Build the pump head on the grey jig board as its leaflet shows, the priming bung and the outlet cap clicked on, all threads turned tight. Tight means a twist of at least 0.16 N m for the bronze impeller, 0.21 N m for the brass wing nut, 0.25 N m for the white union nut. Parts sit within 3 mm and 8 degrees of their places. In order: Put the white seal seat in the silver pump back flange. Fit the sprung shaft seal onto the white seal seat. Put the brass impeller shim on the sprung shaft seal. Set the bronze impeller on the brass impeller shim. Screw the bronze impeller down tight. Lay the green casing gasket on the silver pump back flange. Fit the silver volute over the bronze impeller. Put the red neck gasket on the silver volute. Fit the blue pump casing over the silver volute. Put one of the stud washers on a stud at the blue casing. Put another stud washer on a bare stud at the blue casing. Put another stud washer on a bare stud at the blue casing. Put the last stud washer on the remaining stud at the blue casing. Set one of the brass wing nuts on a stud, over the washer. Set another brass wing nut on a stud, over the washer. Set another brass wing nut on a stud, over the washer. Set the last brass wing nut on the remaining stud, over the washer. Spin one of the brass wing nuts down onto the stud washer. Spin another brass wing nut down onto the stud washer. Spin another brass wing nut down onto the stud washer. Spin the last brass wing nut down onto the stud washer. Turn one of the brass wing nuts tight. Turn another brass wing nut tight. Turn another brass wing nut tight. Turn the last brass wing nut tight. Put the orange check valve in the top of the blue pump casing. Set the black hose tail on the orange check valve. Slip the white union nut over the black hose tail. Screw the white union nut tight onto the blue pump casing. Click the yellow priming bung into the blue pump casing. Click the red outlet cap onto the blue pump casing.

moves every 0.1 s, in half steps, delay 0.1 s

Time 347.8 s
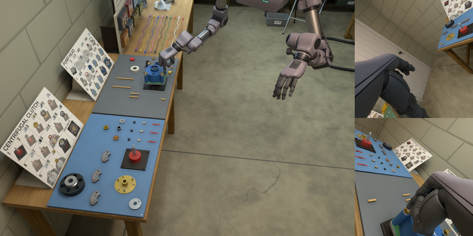C544 R480765627475596484419471449000t521544581i520548625m505543574r489540566l473538560e567723705 L611700493500594467577521560096t515512623i526395624m505394625r484394622l460398603e677708567

hold
hold
hold
Rt500501502i500503501
Rt499499517i501517504
Rt497481538i504538505
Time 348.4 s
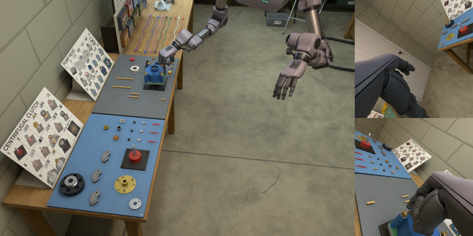C544 R479762626475596484419471449000t521544582i521549625m505543574r489540566l473538560e567723705 L611700493500594467577521560096t515512623i526395624m505394625r484394622l460398603e677708567

Rt495458539i504546500
Rt496448523i504539496
Rt498464505
Rt499483498
Rt499494498
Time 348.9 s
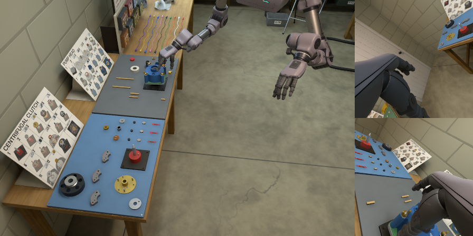C544 R479762626475596484419471449067t515491624i526603625m505543574r489540566l473538560e567723705 L611700493500594467577521560096t515512623i526395624m505394625r484394622l460398603e677708567

Rt500497499
hold
Rt500499500
hold
hold
hold
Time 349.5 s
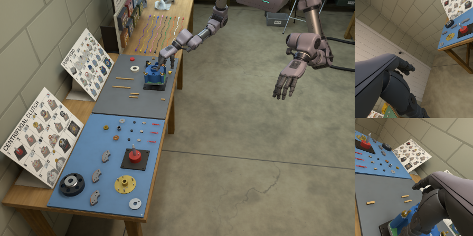C544 R479762626475596484419471449071t515488623i526604625m505543574r489540566l473538560e567723705 L611700493500594467577521560096t515512623i526395624m505394625r484394622l460398603e677708567

B500501499
B503504495
B507509490
B511515485
B514520480
B518525475
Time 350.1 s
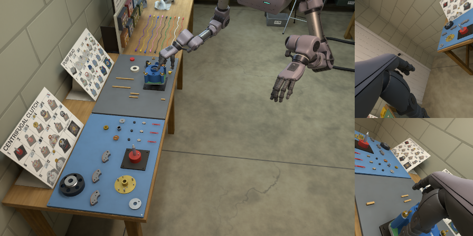C544 R480762626475596485417471452071t515488623i526604625m505543574r489540566l473538560e570723702 L607700488499594467579521557096t515512623i526395624m505394625r484394622l460398603e676708561

B522530470
B526534466
R500500498 B529537461
B532541457
B534544454
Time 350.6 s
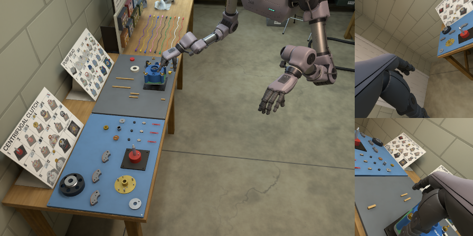C544 R483762620473596489411471464071t515488623i526604625m505543574r489540566l473538560e583723682 L588700466494594468587521545096t515512623i526395624m505394625r484394622l460398603e667708526

B537547451
B539550448
B541552445
B543554443
B544556442
